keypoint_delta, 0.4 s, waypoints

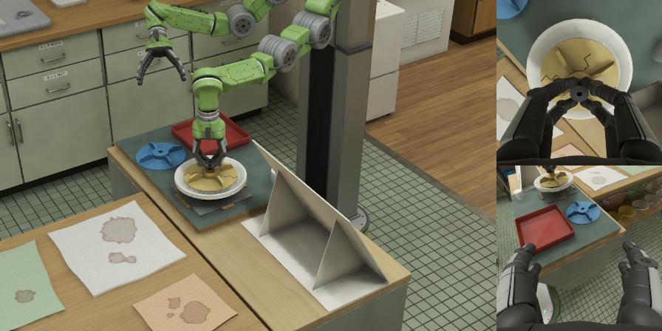R -299 1198 2351, 11 59 -80, -99 5 -10, 126, tips 18 -74 147, 18 74 147, -18 74 147, -18 -74 147. L -116 1226 1871, 0 100 0, 100 0 0, 4, tips 19 10 146, 18 -10 145, -18 -9 146, -18 9 145. Base. Camera 1353, 0 55 83, 100 0 0

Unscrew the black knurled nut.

R500500500500500500500500500 L500499500487500516514500483t499497499i500504499m500507497r500496498 B500500500
